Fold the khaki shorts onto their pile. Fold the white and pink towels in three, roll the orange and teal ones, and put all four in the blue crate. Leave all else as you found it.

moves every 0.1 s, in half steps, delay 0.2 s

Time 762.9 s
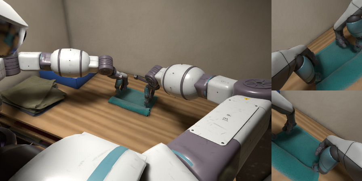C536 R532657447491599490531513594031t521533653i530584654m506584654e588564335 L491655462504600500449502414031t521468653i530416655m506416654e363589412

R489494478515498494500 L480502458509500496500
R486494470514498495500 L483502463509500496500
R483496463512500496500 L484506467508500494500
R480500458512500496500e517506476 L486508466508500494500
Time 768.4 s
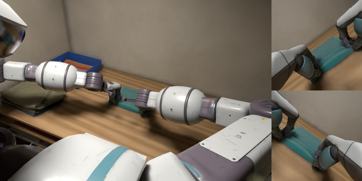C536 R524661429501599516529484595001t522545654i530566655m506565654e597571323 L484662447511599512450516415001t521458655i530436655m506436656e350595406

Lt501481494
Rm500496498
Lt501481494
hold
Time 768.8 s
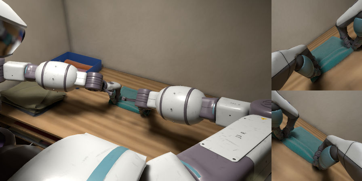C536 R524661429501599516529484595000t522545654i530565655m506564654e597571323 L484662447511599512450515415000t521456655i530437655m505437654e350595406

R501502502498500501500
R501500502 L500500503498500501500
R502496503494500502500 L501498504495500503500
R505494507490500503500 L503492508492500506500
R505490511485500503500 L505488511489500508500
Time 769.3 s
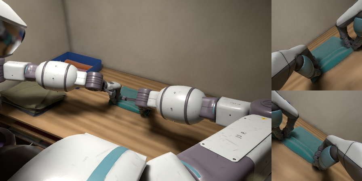C536 R524661429501599515529485595000t522545654i530565655m506564654e597570323 L484662447510599511450514415000t521456655i530437655m505437654e350595406

R505488514482500506500e489466520 L506486515484500509500
R507486517480500507500 L507486517483500510500
R508486519480500507500 L507486517483500510500
R509486520481502508500 L508486519481498508500
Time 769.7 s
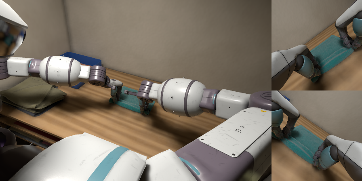C536 R525659431498600506529495596000t522545654i530565655m506564654e595566325 L485660449506600503449506414000t521456655i530437655m505438654e353592408

R509488520481502508500 L509488520481498508500
R511490522483504510500 L511490522481498508500e535478515
R512492524483504510500 L512492524480496507500
R512494524483504510500 L510492525480494507500
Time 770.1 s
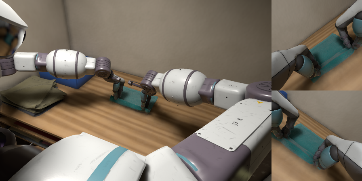C536 R527656435492599490530512595000t522545654i530565655m506564654e593561329 L486657452499599488450489414000t521456655i530437655m505438654e359588411

R512500524483504507500 L509500523481496508500
R513502525483504507500 L510502525483496507500
R511504526483504510500e478502528 L511504526481496508500
R513506525483504510500 L510506525480496507500
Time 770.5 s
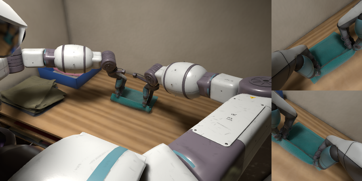C536 R529655439485596478532526591000t522545654i530565655m506563654e590560333 L488656457494596474454474415000t521456655i530437655m505438654e367586414

R512506524483504510500 L510506525482496506500
R511510522483504510500 L509510523483496507500
R509512523484504509500 L511510522483496507500
R509512520483504507500 L509512520483496507500
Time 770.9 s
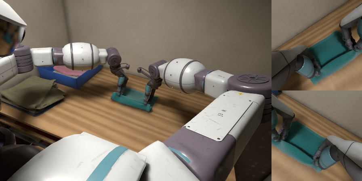C536 R531656444477591466532540586000t522545654i530565655m506563654e585562339 L490657461491591460458460418000t521456655i530437655m505438654e376586416

R510514517485504506500 L508516519485496506500
R508516514489504505500 L506516515487498506500
R504510509493502505500 L503512510491498504500
R502506503495502503500 L502506503
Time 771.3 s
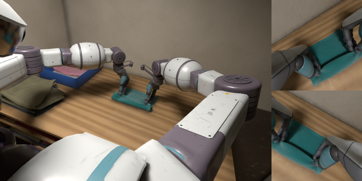C536 R533659447471585456532552580000t522545654i530564655m506563654e580567345 L492660465488585449462449423000t521456655i530437655m506438654e387587417

L500502500
R500502500
hold
hold
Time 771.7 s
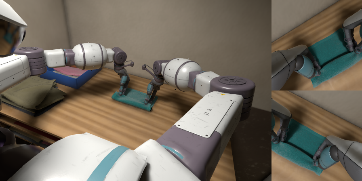C536 R533660448468583454532555578000t522545654i530564655m506563653e578569347 L492661466487584447463446424000t521456655i530437655m506438654e390588417

L500502500498500501500
Lt502480494
R499498498502498499500t501512496i500495498m500501500 L499500498502500499500t502485495i499506498m500499500
R497498495505498497500t500501498i500508500m500509501 L499500496508502497500t501497498i500491502m500490501
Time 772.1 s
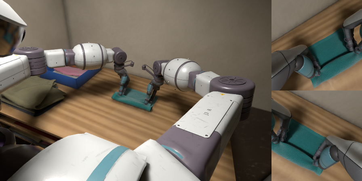C536 R533660448469583454532554578000t522545654i530564655m506563653e578569347 L492661466487583446464445425000t521456655i530437655m506438654e391588417

R497498495513498494500t500490499i500517501m500515501 L499500496514504495500t501508498i500483500m500482501
R499498498517496490500t499487499i500514499m500515500e517480483 L499498498517504493500t501512499i500481500m500482501e468492500
R503498500519494489500t499487500i500513499m500512500 L500498500521504492500t501513500i500483498m500487501
R500498503521494488500i500505499 L501496502523504491500t500507500i500491499m500494500
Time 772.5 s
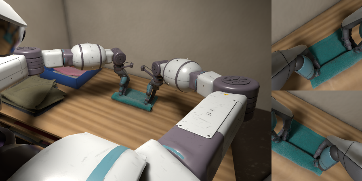C536 R532660448471586458532550580005t522545653i530571655m506571654e579568345 L492661466488586451462450422003t521455653i530432657m505430654e388588416

R501502502521496488500 L500500503521504492500t500502500i500498500
R501500504519496492500 L502500503520504493500i500501500
R502498506517496493500 L503500505517504493500
R502500503514496492500 L503500505513504494500
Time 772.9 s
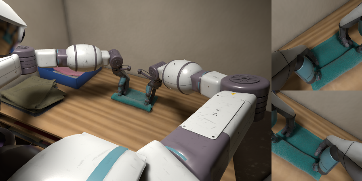C536 R533660449481594472532533589029t521533653i530583655m506583654e582565342 L492661467492594467456467416029t521467653i530417655m505417655e381587416

R502500503511498495500t500501500e505490494 L501502504511502495500
R502500506509498496500 L502500503511502495500
R502500506509498496500 L502500503509502496500
R502502503509498496500 L503500505508502497500
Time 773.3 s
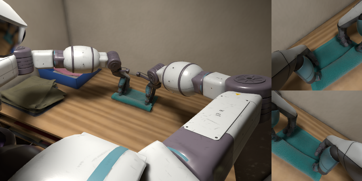C536 R534660450486597480531523592029t521533653i530583655m506583654e584563340 L493661468495597476453477415029t521467653i530417655m505417654e377588415

R502502503 L502502503506502498500
R501502502503500498500 L502502503506500498500
hold
R498500501502500499500
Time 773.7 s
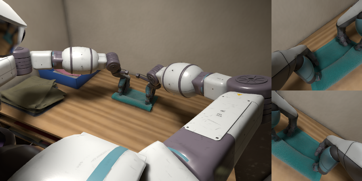C536 R534660452489598485531518594029t521533653i530583655m506583654e585563339 L494661469497598482452482414029t521467653i530417655m505417654e375588415

hold
R500500500
Rt500498500i500501500m500501500 Li500499500
Rm500502500 L500496500502502499500t500501500i500498500m500498500
L500490500504502499500
Ri500501500 L499478498509502496500i500499500
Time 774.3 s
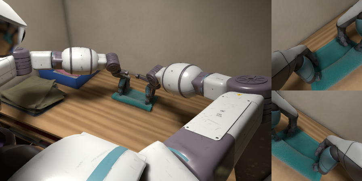C536 R534660452489598486531516594029t521533653i530583655m506583654e585563339 L494661469497598483452483414029t521467653i530417655m505417654e375588415

L499470498513502494500e477484499
R500496500502500499500 L497472495517502493500
R500490500503498498500 L496482491517502493500
R499482498509498496500 L491494480517502493500
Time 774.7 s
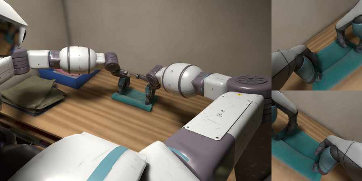C536 R534660452489598486531516594032t521532653i530584655m506585654e585563339 L494657470499599489450490414032t521468653i530416655m505415655e372587415

R499472498513498494500 L486496470517502490500
R498472494516498491500 L483496463517502490500
R495480489517498493500 L481498462516500491500
R491490480517498493500e518496477 L483500466514500492500
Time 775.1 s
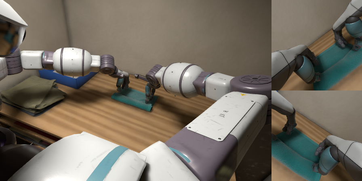C536 R534657452492599492530510595032t521532653i530584655m506585654e587561337 L493654466505600502449504414032t521468653i530416655m505415655e364588413

R488496469519498492500e522502472 L487506468511500492500
R486498463520498493500e524508468 L486508470511500492500e468514486
R482500461517500496500 L485512469510500493500e472514485
R483500463514500495500 L489510474509500496500
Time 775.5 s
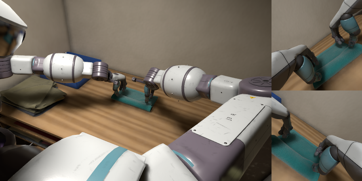C536 R533653448498600505529496596032t521532653i530584655m506585654e591561332 L489654459511599513450517415032t521468653i530416655m505415655e355591409

R483504466514500495500 L493510483505500497500
R487510468512500496500 L495508493
R486514470512500496500
R490512475510500497500
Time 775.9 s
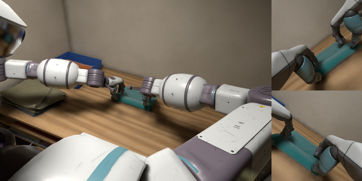C536 R530653441502599517529483594032t521532653i530584655m506585654e595564326 L487656454515597519450524417032t521468653i530416655m505415655e351594407

R493512483
R497506492
hold
hold
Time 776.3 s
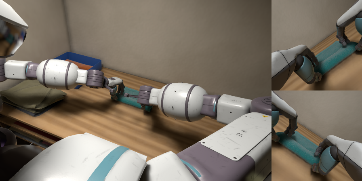C536 R528655436503597524528476593032t521532653i530584655m506585654e597569323 L487656454516597519450524417032t521468653i530416655m505415655e350595406

hold
R500504500502500499500 L500504500
R500508500 L500508500502500499500
R500514500502500499500e498506504 L499514498
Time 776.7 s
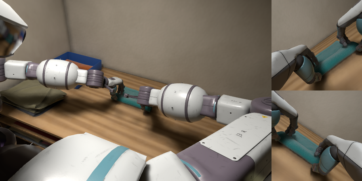C536 R527656436503597524528476593032t521532653i530584655m506585654e597569323 L487656454516597519450524417032t521468653i530416655m505415655e350595406

R500518500502500499500e496506505 L499518498502500499500
R500520500504500499500 L499520498503500498500
R500518500 L500520500
R500516500 L500518500503500500500
